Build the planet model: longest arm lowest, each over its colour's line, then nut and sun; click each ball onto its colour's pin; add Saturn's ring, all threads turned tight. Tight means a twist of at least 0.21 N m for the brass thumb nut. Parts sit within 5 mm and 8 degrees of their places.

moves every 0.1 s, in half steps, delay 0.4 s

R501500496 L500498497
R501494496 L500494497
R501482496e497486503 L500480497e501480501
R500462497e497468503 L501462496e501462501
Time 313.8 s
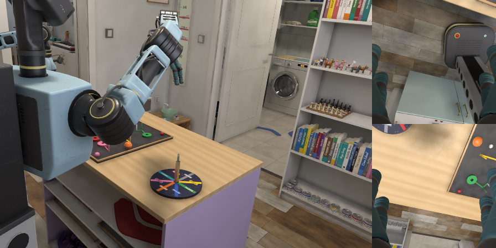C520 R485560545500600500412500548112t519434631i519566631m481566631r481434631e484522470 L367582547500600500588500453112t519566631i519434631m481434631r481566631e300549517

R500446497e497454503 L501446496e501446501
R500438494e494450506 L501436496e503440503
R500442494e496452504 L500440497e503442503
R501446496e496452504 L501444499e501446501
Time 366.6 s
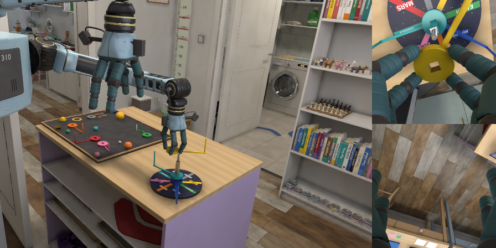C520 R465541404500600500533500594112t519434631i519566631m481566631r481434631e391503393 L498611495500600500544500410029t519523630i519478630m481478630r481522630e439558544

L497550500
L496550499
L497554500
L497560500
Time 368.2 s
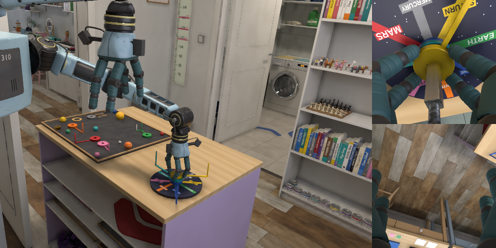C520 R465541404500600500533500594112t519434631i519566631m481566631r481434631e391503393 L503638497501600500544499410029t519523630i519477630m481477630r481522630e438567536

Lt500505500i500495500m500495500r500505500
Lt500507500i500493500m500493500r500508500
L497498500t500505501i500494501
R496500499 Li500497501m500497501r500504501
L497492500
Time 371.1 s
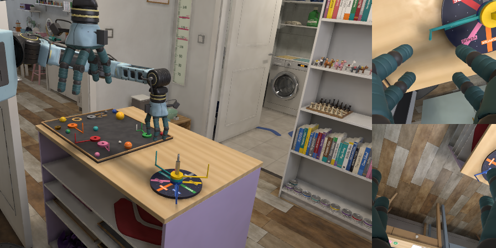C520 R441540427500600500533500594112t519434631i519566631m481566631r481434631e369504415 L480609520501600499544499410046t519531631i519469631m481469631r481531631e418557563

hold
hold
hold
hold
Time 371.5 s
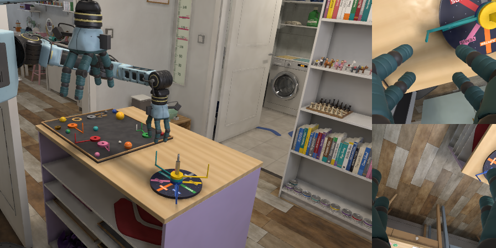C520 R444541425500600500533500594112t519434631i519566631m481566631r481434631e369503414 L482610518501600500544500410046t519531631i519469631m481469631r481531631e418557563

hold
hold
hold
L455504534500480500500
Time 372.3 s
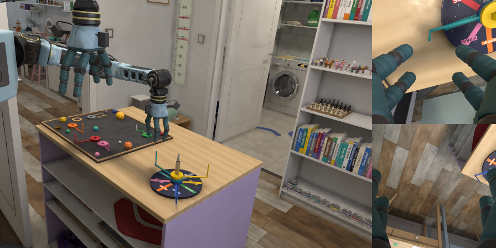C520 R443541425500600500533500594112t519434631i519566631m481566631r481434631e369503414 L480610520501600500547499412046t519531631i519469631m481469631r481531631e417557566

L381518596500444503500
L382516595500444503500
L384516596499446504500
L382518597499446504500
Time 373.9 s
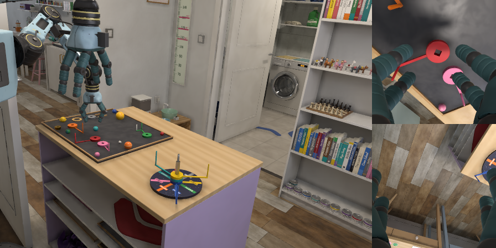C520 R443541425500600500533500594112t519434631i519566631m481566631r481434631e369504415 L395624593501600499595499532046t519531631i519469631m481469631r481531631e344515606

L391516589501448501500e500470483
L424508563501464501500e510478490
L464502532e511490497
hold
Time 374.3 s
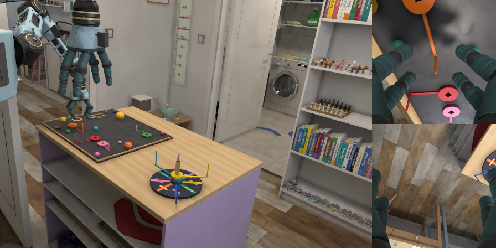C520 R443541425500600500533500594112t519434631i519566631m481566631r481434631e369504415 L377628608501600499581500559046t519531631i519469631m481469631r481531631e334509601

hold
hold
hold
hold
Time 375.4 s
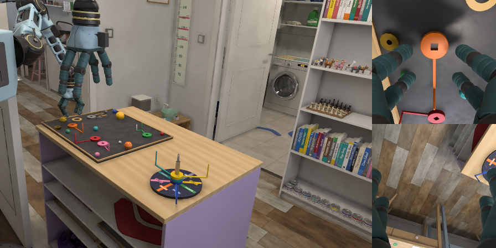C520 R443541425500600500533500594112t519434631i519566631m481566631r481434631e369504415 L368629617500600500571500571046t519531631i519469631m481469631r481531631e335507599

L500576500e571550533
L497552497e547538521
L496528499
L496510499
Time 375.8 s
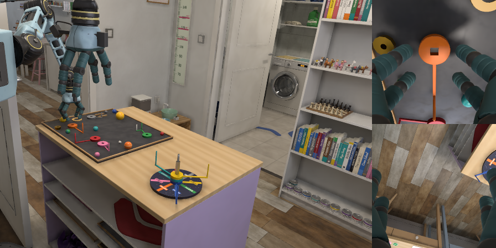C520 R443541426500600500533500594112t519434631i519566631m481566631r481434631e369504415 L369640617500600499570500571046t519531631i519469631m481469631r481531631e346512604

hold
Lt500488500i500511500m500511500r500488500
hold
Lm500507500
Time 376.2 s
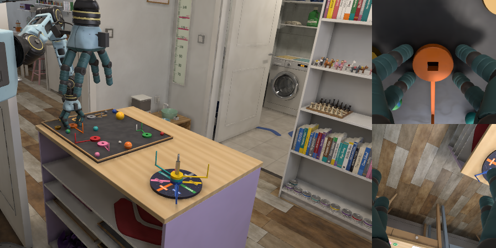C520 R443541425500600500533500594112t519434631i519566631m481566631r481434631e369503414 L369645616501600500570500571045t519532631i519470631m481470631r481532631e351516607

Lt500497500i500506500m500506500r500494500
Li500502499m500502499
Lt500494498i500509498m500509498r500492498
Lt500489496i500515495m500515495r500485495
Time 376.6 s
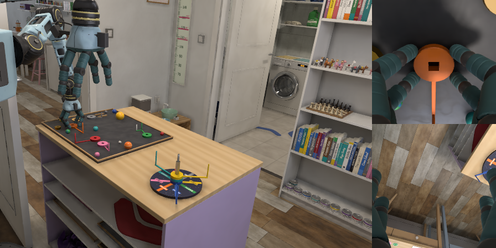C520 R443541425500600500533500594112t519434631i519566631m481566631r481434631e369504415 L369645616501600500570500571032t519524632i519475632m481476632r481525632e351516607

Lt500486495i500520493m500520493r500480493
L499490501r500482494
L499454501t499488497i500519494
L499418501
L497396497
L496412496
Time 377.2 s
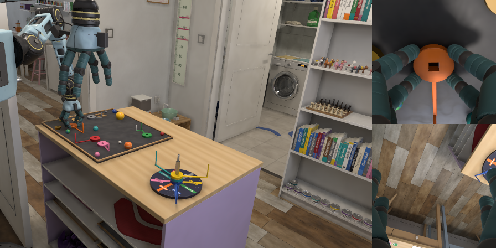C520 R443541425500600500533500594112t519434631i519566631m481566631r481434631e369504415 L368645616500600500570500571028t519521630i519477631m481477631r481522631e351516607

L496448496
hold
hold
L500500500
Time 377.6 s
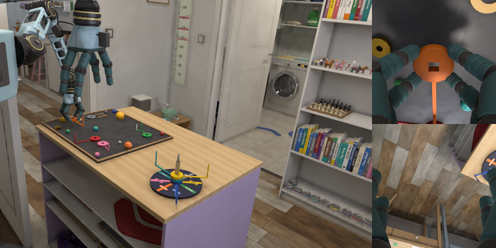C520 R443541426500600500533500594112t519434631i519566631m481566631r481434631e369504414 L369631617500600500570500571028t519522631i519477631m481478631r481522631e341505600

hold
hold
hold
hold
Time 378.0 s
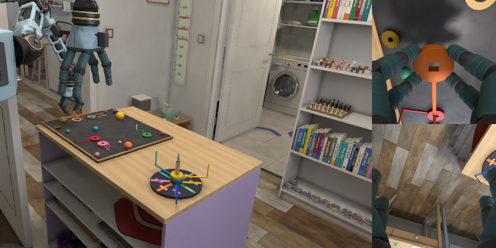C520 R443541426500600500533500594112t519434631i519566631m481566631r481434631e369504415 L369628617500600500570500571028t519522631i519477631m481478631r481522631e339504599

B502499500
B510495500
B521490500
B531486500
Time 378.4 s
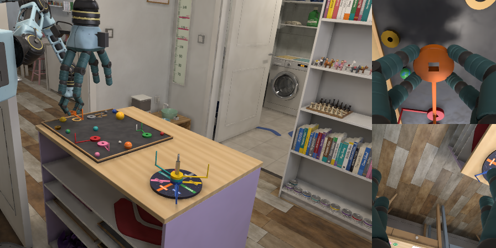C520 R443541425500600500533500594112t519434631i519566631m481566631r481434631e369504414 L368627616500600500570500571028t519522631i519477631m481478631r481522631e339504598

B540482500
B547478500
B552476500
B555475500
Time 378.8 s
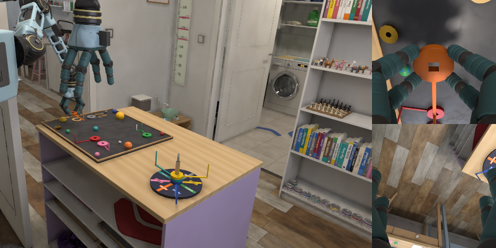C520 R446540422500600499533500595112t519434631i519566631m481566631r481434631e375504408 L372628612501600499570500571028t519522631i519477631m481478631r481522631e345504592

B555474500
B553475500
B550477500
B545479501
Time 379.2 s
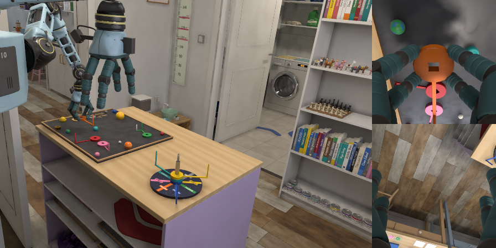C520 R464541405500600500533500594112t519434631i519566631m481566631r481434631e393504391 L390627596500600500570500571028t519522631i519477631m481478631r481522631e363504575

B537482501
B527487500
B517492499
hold
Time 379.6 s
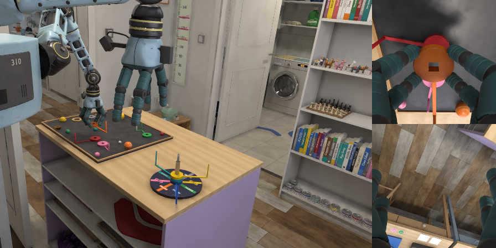C520 R483541387500600500533500595112t519434631i519566631m481566631r481434631e411503374 L408627578500600500570500571028t519522631i519477631m481478631r481522631e380504558

hold
hold
hold
hold
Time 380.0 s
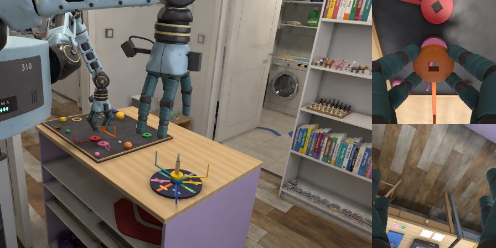C520 R491541378500600500533500595112t519434631i519566631m481566631r481434631e417503368 L417627569500600500570500571028t519522631i519477631m481478631r481522631e386504552

hold
hold
hold
hold
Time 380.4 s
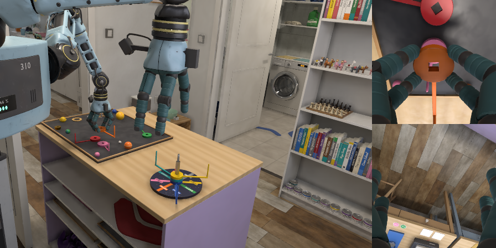C520 R490541380500600500533500595112t519434631i519566631m481566631r481434631e417504368 L416628570500600500570500571028t519522631i519477631m481478631r481522631e387504552

hold
hold
hold
L545490480500516500500
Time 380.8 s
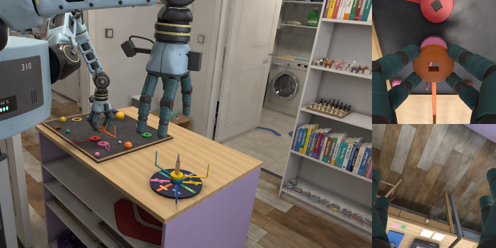C520 R491541379500600500533500595112t519434631i519566631m481566631r481434631e417504368 L416627570500600500570500571028t519522631i519477631m481478631r481522631e386504552

L591482461500534500500
L621476445500546500500e554500511
L628472438501550499500e547508512
L625468432501550499500
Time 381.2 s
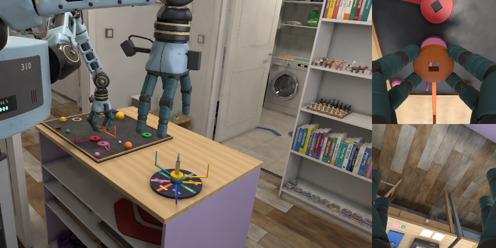C520 R491541379500600500533500595112t519434631i519566631m481566631r481434631e417504368 L417627570500600500570500571028t519522631i519477631m481478631r481522631e388504552

L619464429500552497500
L615462425500552497500
L614462421500554497500
L611462415500554500500
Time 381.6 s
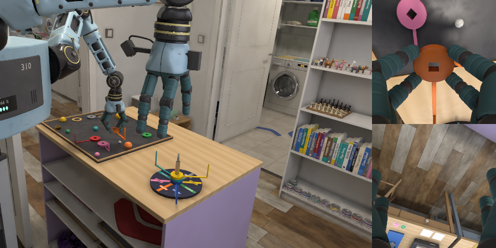C520 R491541379500600500533500595112t519434631i519566631m481566631r481434631e417504368 L441622559499600500589500545028t519522631i519477631m481478631r481522631e397504554

L608464410500554500500e560558525
L602464404499556499500e565572522
L598466397500558497500e575586518
L589472392500558497500e581606512
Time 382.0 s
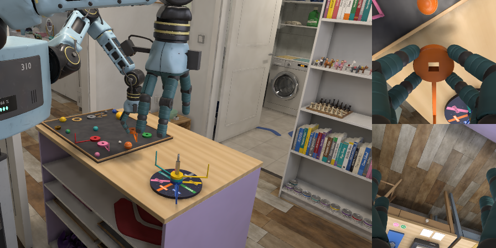C520 R491541379500600500533500595112t519434631i519566631m481566631r481434631e417503368 L460616546500600501599500517028t519522631i519477631m481478631r481522631e407510557

L585480384500558497500
L579488379499558499500
L572498375499558499500e597688452
L564510372500558500500e598668423
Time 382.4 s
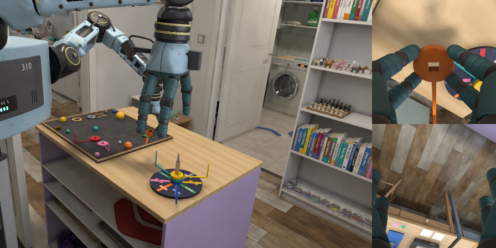C520 R491541379500600500533500595112t519434631i519566631m481566631r481434631e417503368 L479610529500600501598501481028t519522631i519477631m481478631r481522631e420525561

L554516374501556499500e589626408
L533512409501540499500e561574429
L512506453
L500502486500506497500
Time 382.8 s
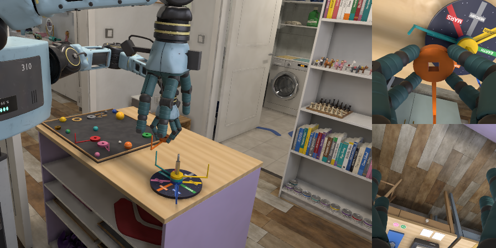C520 R491541379500600500533500595112t519434631i519566631m481566631r481434631e417503368 L493609507500600501585501447028t519522631i519477631m481478631r481522631e437556554

hold
hold
hold
L499498499
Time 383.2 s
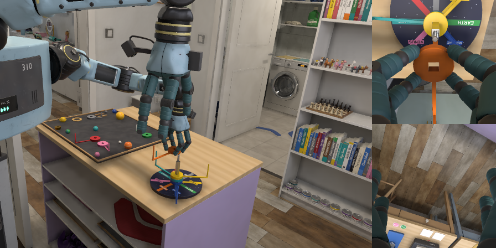C520 R491541379500600500533500595112t519434631i519566631m481566631r481434631e417503368 L499611493499600501571501430028t519522631i519477631m481478631r481522631e445565545

L500498503
L512502517499500499500
L524510529
L523524528
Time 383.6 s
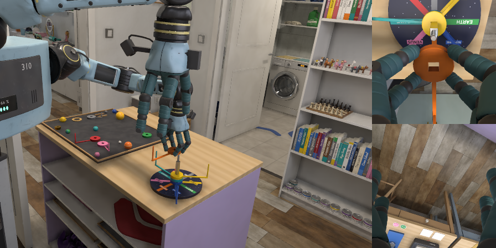C520 R491541379500600500533500595112t519434631i519566631m481566631r481434631e417503368 L499611493500600501571501430028t519522631i519477631m481478631r481522631e445565545

L513536515
L503546503
L499550499
L497548500
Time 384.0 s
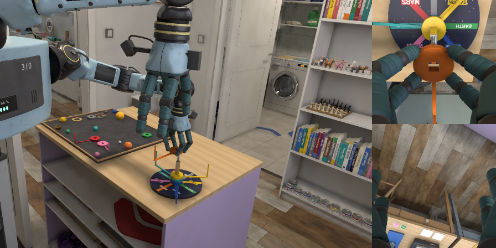C520 R491541379500600500533500595112t519434631i519566631m481566631r481434631e417503368 L503613497501600500571500430028t519522631i519477631m481478631r481522631e444565546

L497546500
L497552500499500499500
L496562499
L497556497
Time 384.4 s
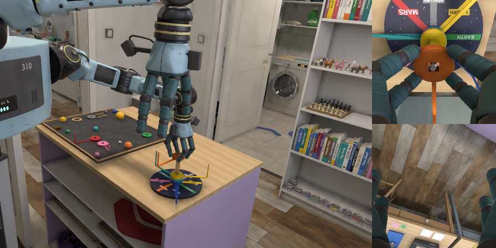C520 R491541379500600500533500595112t519434631i519566631m481566631r481434631e417503368 L504621497500600501571500430028t519522631i519477631m481478631r481522631e444567545

L497544497
L497524500
hold
hold
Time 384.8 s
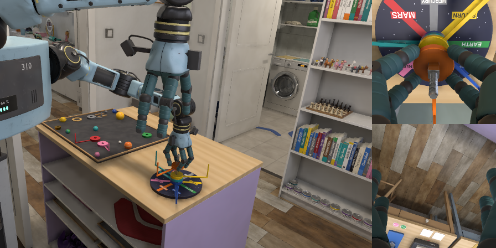C520 R491541379500600500533500595112t519434631i519566631m481566631r481434631e417503368 L504631497501600500571500430028t519522631i519477631m481478631r481522631e443570544

hold
hold
Lt500494498i500510497m500510497r500492498
Lt500501500i500499500m500501500r500499500
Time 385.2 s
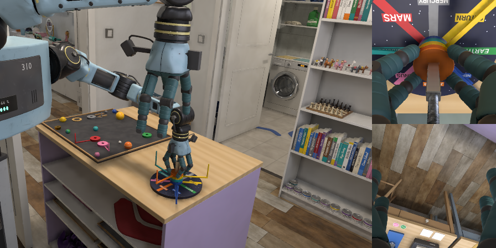C520 R491541379500600500533500595112t519434631i519566631m481566631r481434631e417503368 L504636497501600500571499430029t519522631i519477631m481477631r481522631e443571544

Lt500502500i500498500m500498500r500502500
Lt500504500i500496500m500496500r500504500
L499500499t500508500i500493500m500492500r500508500
Lt500509500i500492500m500492500r500508500
Lt500505500i500496500m500495500r500505500
Lm500498500
L496480499
L497448500
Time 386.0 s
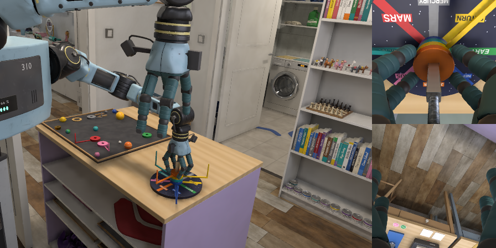C520 R491541379500600500533500595112t519434631i519566631m481566631r481434631e417503368 L504636497501600500571499430046t519531631i519469631m481469631r481530631e443571544

L499422499
L499410499
L497406497
L497406500
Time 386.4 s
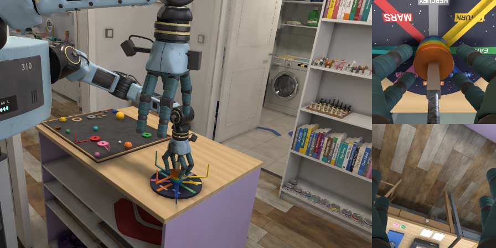C520 R491541379500600500533500595112t519434631i519566631m481566631r481434631e417503368 L504633497501600500571499430047t519532631i519469631m481469631r481531631e443570544

L497424500
L497456500
hold
hold
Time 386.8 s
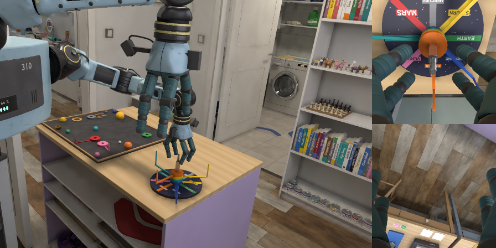C520 R491541379500600500533500595112t519434631i519566631m481566631r481434631e417503368 L504616497501600500571499430047t519532631i519469631m481469631r481531631e444565546

hold
B499500500
B492504500
B479510500
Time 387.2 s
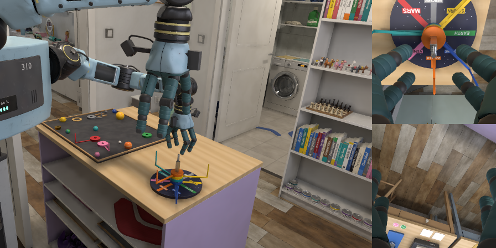C520 R491541379500600500533500595112t519434631i519566631m481566631r481434631e417503368 L504611497501600500571499430047t519532631i519469631m481469631r481531631e444564546

B466516500
B456521500
B451524501
B452523501
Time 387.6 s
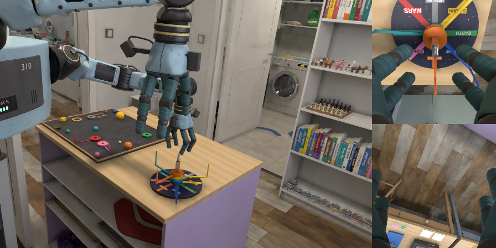C520 R489542381499600500533500595112t519434631i519566631m481566631r481434631e413503371 L502611499500600501571500430047t519532631i519469631m481469631r481531631e441564549

B459520500
B470515500
B484508500
hold
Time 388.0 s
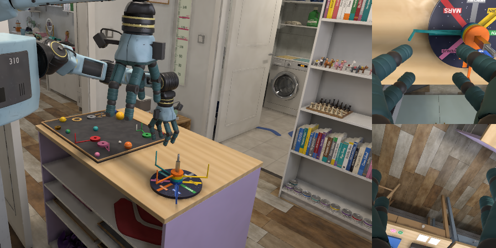C520 R471540399500600500532500595112t519434631i519566631m481566631r481434631e397503387 L484610517501600500571499430047t519532631i519469631m481469631r481531631e425563565

hold
hold
L496498501
hold
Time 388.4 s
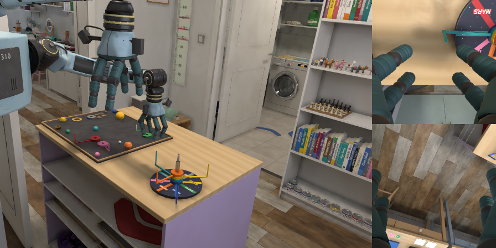C520 R464541405500600500533500595112t519434631i519566631m481566631r481434631e391504394 L477610524501600500571499430047t519532631i519469631m481469631r481531631e419564571

hold
hold
hold
hold
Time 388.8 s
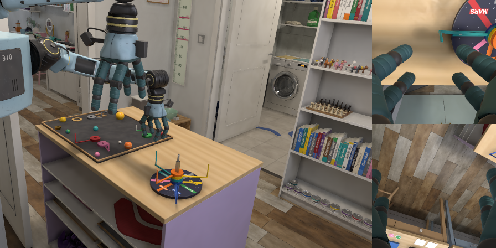C520 R465541405500600500532500595112t519434631i519566631m481566631r481434631e391503393 L478611523501600500571499430047t519532631i519469631m481469631r481531631e419564572

hold
hold
L457508533500504500500
L419520563500506500500
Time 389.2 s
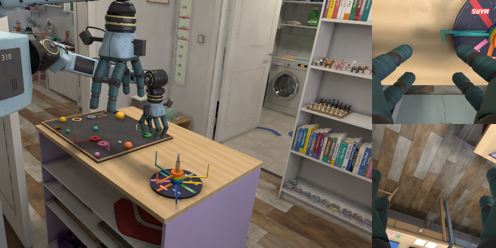C520 R466541404500600500533500595112t519434631i519566631m481566631r481434631e391503393 L478611523501600500571499430047t519532631i519469631m481469631r481531631e419564572

L389526585500508500500
L382526589500508500500
L381526590500510503500e420318531
L382526589500510503500e426338504
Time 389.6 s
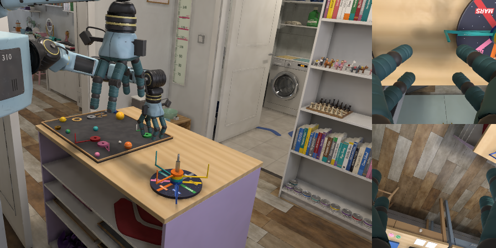C520 R466541405500600500533500595112t519434631i519566631m481566631r481434631e391503393 L472613528501600500570499429047t519532631i519469631m481469631r481531631e413558578

L384528590500508503500
L384528590499508501500
L382526592499508501500
L382526592500508503500
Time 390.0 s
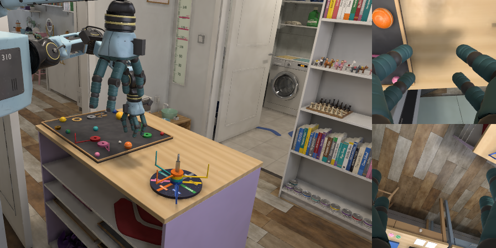C520 R465541405500600500533500595112t519434631i519566631m481566631r481434631e391503393 L449619546501600500565499424047t519532631i519469631m481469631r481531631e397527586

L384526590500508503500
L385528589501508501500
L388528589501508501500
L392526585501508501500
